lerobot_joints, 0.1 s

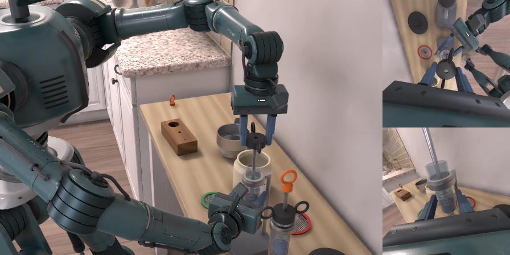R joints 77 20 -122 67 -138 -40 -142, 543 54 164, 17 97 -14, 98 -18 0, 46. L joints 102 14 -96 68 -78 91 166, 542 54 314, 0 0 -100, -93 -38 0, 44. Torso joints 455. Base. Camera 687 -806 847, -28 82 -51, 95 32 0
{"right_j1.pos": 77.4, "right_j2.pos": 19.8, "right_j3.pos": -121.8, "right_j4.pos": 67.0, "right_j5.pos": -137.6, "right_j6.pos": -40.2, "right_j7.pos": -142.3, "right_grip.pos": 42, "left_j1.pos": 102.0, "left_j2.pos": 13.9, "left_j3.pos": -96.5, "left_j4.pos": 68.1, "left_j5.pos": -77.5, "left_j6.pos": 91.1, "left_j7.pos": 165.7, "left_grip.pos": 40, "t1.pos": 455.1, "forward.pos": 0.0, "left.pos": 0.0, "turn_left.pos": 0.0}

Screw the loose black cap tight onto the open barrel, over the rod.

{"right_j1.pos": 77.4, "right_j2.pos": 19.8, "right_j3.pos": -121.8, "right_j4.pos": 67.0, "right_j5.pos": -137.6, "right_j6.pos": -40.2, "right_j7.pos": -142.4, "right_grip.pos": 42, "left_j1.pos": 99.7, "left_j2.pos": 14.2, "left_j3.pos": -97.5, "left_j4.pos": 69.2, "left_j5.pos": -79.1, "left_j6.pos": 88.5, "left_j7.pos": 166.2, "left_grip.pos": 33, "t1.pos": 455.2, "forward.pos": -0.3, "left.pos": 0.1, "turn_left.pos": 0.0}
